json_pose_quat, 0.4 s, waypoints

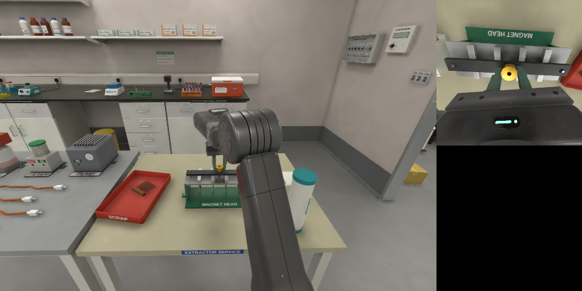R 444 498 161, 0 0 -100, -75 66 0, 33. Camera -98 61 625, 69 56 -46, 63 -77 0
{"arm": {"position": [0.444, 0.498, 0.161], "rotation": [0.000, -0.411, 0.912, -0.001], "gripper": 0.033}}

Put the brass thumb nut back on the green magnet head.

{"arm": {"position": [0.443, 0.497, 0.156], "gripper": 0.023}}
